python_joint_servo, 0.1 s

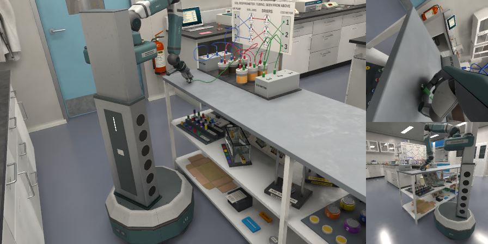R joints 6 67 125 -58 -40, 483 -56 798, 20 -41 -89, 91 42 1, 3, tips 17 33 106, 18 58 107, 7 44 70. Torso joints 763. Base. Camera -1044 -1131 1437, 71 55 -44, 58 -81 -8
arm.servo_j([0.107, 1.171, 2.189, -1.004, -0.703])
arm.gripper.move(0.003)
arm.move_thumb(0.017, 0.033, 0.106)
arm.move_index(0.018, 0.058, 0.107)
arm.move_middle(0.007, 0.044, 0.070)
torso.move(0.763)
base.move(0.000, 0.000, 0.000)

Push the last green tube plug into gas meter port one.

arm.servo_j([0.122, 1.144, 2.174, -0.893, -0.510])
arm.gripper.move(0.001)
arm.move_thumb(0.018, 0.035, 0.105)
arm.move_index(0.018, 0.056, 0.107)
arm.move_middle(0.006, 0.043, 0.069)
